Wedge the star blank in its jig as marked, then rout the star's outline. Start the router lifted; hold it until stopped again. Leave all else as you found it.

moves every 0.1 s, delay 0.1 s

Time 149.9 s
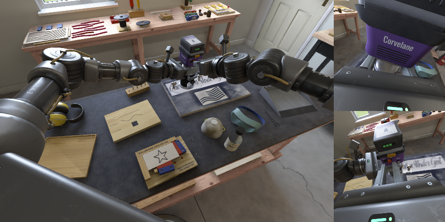C550 R531596398461543581590501543017e606559298 L531613415579526556558499419061e424570348 E520550

R495503506
R495500501
R494499497
R493497494
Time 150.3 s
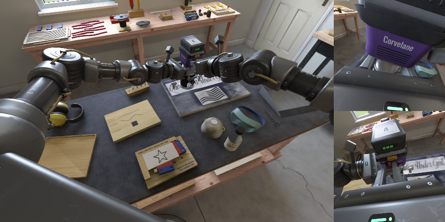C550 R529597400461543581590501543017e603559299 L531613415579526556558498419061e424570348 E520550

R491497493
R490497493
R491497493
R498498496
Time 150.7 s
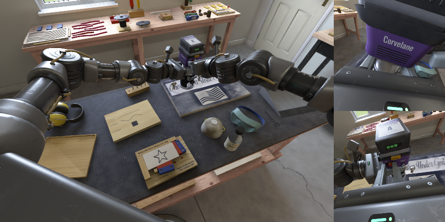C550 R527597399461543581591501542017e602560300 L531613415579526555558498418061e424570348 E520550

R503498497
R505496494
R507492488
R511486477
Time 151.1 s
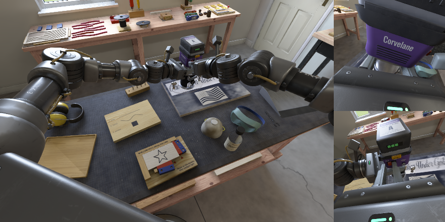C550 R528596397461543581590501543017e604559299 L531613415579526556558498418061e424570348 E520550

R515481467
R517478462
R517480462
R514483469 L499493497501499499500
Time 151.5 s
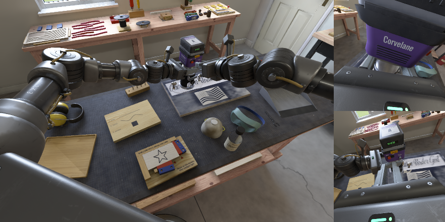C550 R535589385461543581590501543017e615555293 L531613415579526556558499418061e424570348 E520550

R509488478
R503494488 L499494498
R500497494
hold
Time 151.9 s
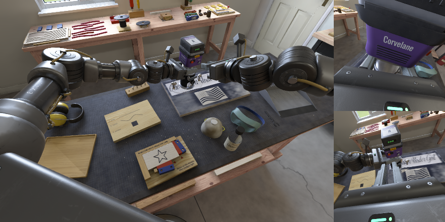C550 R537587380461543581590501543017e620553290 L531613415579526556558499419061e424570348 E520550

hold
hold
L498494499
L495496504
L490498512501499499500
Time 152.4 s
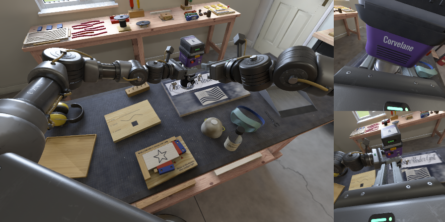C550 R537587380461543581590501543017e619553290 L530613416578526556559499419061e424570348 E520550

L486498518502498500500
L481497526502497500500
L478497532502496500500
L477506534
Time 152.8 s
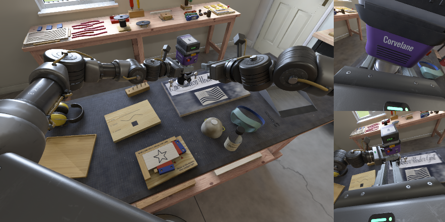C550 R537587380461543581590501543017e620553290 L525615425577526558561500420061e425571348 E520550

L479517530502497500500
L484527522502497500500
L490528513
L495524504501498499500
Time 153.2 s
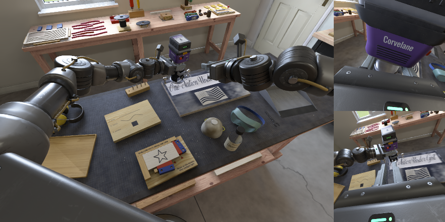C550 R537587380461543581590501543017e620553290 L518624436574526562564501423061e432580347 E520550

R500497496 L497516499
L499508497
L499504497501500500500
hold
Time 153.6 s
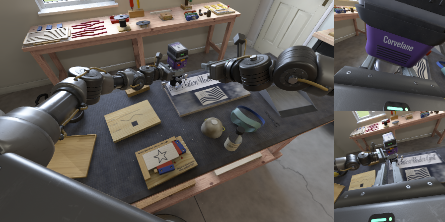C550 R537587380461543581590501543017e620553290 L517633438574526563565501424061e436585345 E520550

L500496497
hold
hold
hold
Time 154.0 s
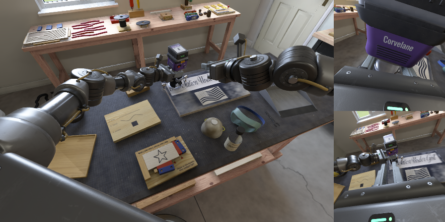C550 R537587380461543581590501543017e620553290 L517634438574526562564501424061e436586345 E520550

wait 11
L499494497
L500496497
L500497497
L500497497
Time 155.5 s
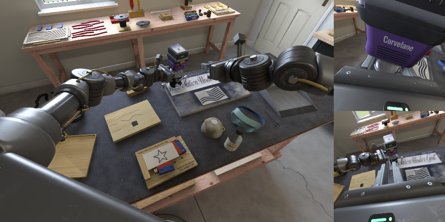C550 R537587380461543581590501543017e620553290 L517635438574526562564501424061e437586345 E520550

hold
hold
hold
hold
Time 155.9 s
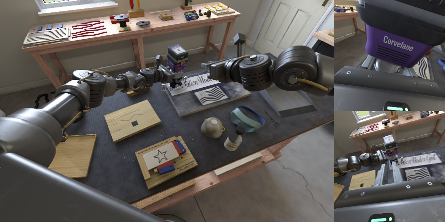C550 R537587380461543581590501543017e620553290 L517635438574526562564501424061e437587345 E520550

R500498497500500499540 L500498498501500500539
R500498497500500499540
R500498497500500500540
R500500499500500500540
R500500501500500500540
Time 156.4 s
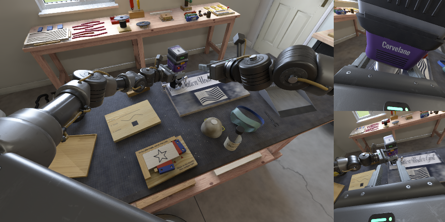C550 R537586380461544581590501543055e620553292 L517634438574525563564502424100e437587346 E520550

R500500502500500500528 L500503500
hold
hold
L498499497
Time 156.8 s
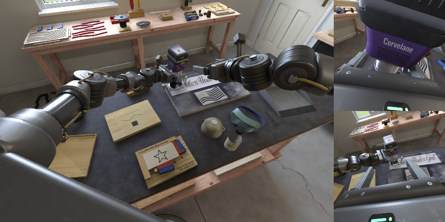C550 R537587380461544581590501543090e619553291 L517635438574525563564502424100e437587346 E520550

L494497495
L487493490
L481489484
R499499499 L475486479
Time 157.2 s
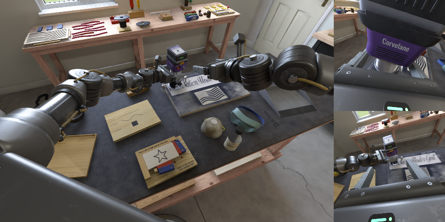C550 R537587380461544581590501543090e619553291 L514633435573525563565502424100e428584346 E520550

L473485477
L473485477
L475486478e463483494
L478488481
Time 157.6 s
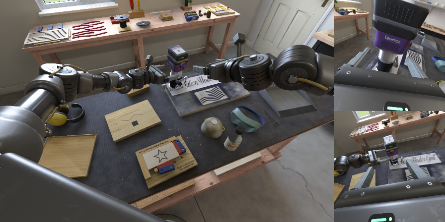C550 R537586380461544581590501543090e620553291 L504627427573525563565502424100e412578344 E520550

L484490486
L490494491
hold
hold
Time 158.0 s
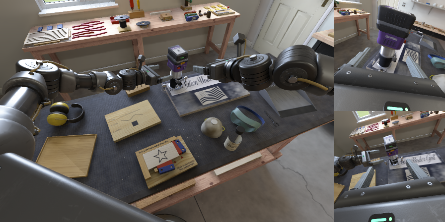C550 R537586380461544581590501543090e620553291 L498624421574525563565502424100e405575342 E520550

hold
hold
hold
R500500500 L500500500
R500500501 L500502502
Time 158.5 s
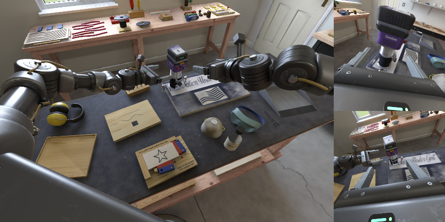C550 R537586380461544581590501543090e619553291 L498624421574525563564502424100e405575342 E520550

R500501502 L500503503
hold
hold
hold
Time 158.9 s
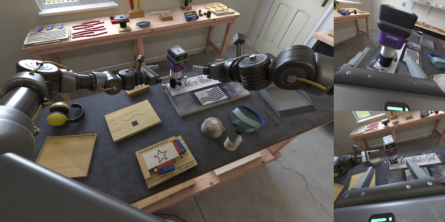C550 R537587381461544581590501543090e619553291 L498625422574525563564502424100e406575342 E520550

hold
hold
hold
hold
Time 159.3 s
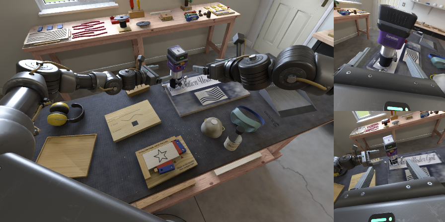C550 R537587381461544581590501543090e619553291 L498625422574525563564502424100e406575342 E520550

hold
hold
hold
hold
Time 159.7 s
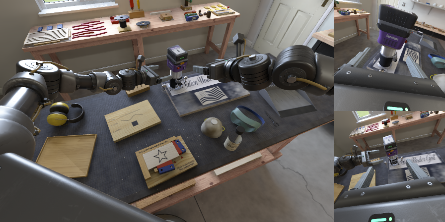C550 R537587381461544581590501543090e619553291 L498625422574525563564502424100e406575342 E520550

done
